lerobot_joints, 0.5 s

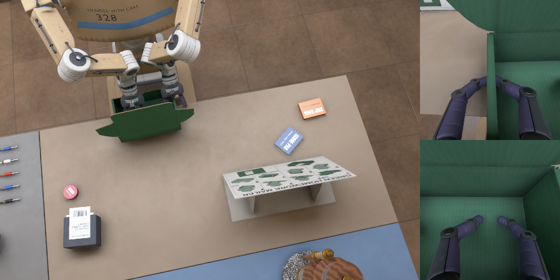R joints 84 -14 -124 94 -73 -45 -66, 397 -41 19, 61 1 -80, 1 -100 0, 25, tips 0 -21 146, 0 21 148. L joints 86 -15 -139 107 -82 -53 -36, 394 127 25, 71 5 -70, 6 -100 0, 2, tips 0 12 143, 0 -7 145. Torso joints 481. Base. Camera 1040 119 1545, -32 7 -94, 20 98 1
{"right_j1.pos": 83.8, "right_j2.pos": -14.0, "right_j3.pos": -123.9, "right_j4.pos": 93.9, "right_j5.pos": -73.0, "right_j6.pos": -44.8, "right_j7.pos": -65.9, "right_grip.pos": 20, "right_thumb_x.pos": 0.0, "right_thumb_y.pos": -20.9, "right_thumb_z.pos": 146.0, "right_index_x.pos": 0.0, "right_index_y.pos": 21.1, "right_index_z.pos": 147.5, "left_j1.pos": 86.1, "left_j2.pos": -15.4, "left_j3.pos": -139.3, "left_j4.pos": 107.4, "left_j5.pos": -82.3, "left_j6.pos": -52.7, "left_j7.pos": -35.7, "left_grip.pos": 2, "left_thumb_x.pos": 0.0, "left_thumb_y.pos": 12.2, "left_thumb_z.pos": 143.3, "left_index_x.pos": 0.0, "left_index_y.pos": -6.7, "left_index_z.pos": 144.6, "t1.pos": 481.3, "forward.pos": 0.0, "left.pos": 0.0, "turn_left.pos": 0.0}

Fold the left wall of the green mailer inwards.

{"right_j1.pos": 83.8, "right_j2.pos": -14.0, "right_j3.pos": -123.9, "right_j4.pos": 94.3, "right_j5.pos": -73.2, "right_j6.pos": -45.0, "right_j7.pos": -65.6, "right_grip.pos": 67, "right_thumb_x.pos": 0.0, "right_thumb_y.pos": -50.7, "right_thumb_z.pos": 146.1, "right_index_x.pos": 0.0, "right_index_y.pos": 50.1, "right_index_z.pos": 146.1, "left_j1.pos": 87.8, "left_j2.pos": -13.8, "left_j3.pos": -137.5, "left_j4.pos": 108.3, "left_j5.pos": -79.5, "left_j6.pos": -50.8, "left_j7.pos": -39.5, "left_grip.pos": 8, "left_thumb_x.pos": 0.0, "left_thumb_y.pos": 18.3, "left_thumb_z.pos": 143.6, "left_index_x.pos": 0.0, "left_index_y.pos": -13.6, "left_index_z.pos": 145.1, "t1.pos": 481.1, "forward.pos": 0.0, "left.pos": 0.0, "turn_left.pos": 0.0}
